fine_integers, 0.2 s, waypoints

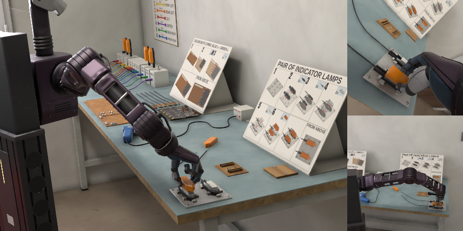R 53 -680 47, 0 0 -100, 92 -39 0, 21, tips 13 21 104, 20 54 105, 6 55 105, -8 34 48, -18 34 44. Base. Camera -879 -1715 615, 63 73 -26, 74 -67 -7
5346,-67980,4733,26155,17371,63,2087,1266,2109,10400,2032,5441,10527,555,5470,10507,-818,3448,4801,-1802,3394,4369,0,0,0

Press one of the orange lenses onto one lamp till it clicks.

5358,-68004,4158,26151,17375,63,593,1439,3860,9865,1894,4489,10184,503,4623,10168,-823,3459,4775,-1773,3397,4370,3,-7,-1
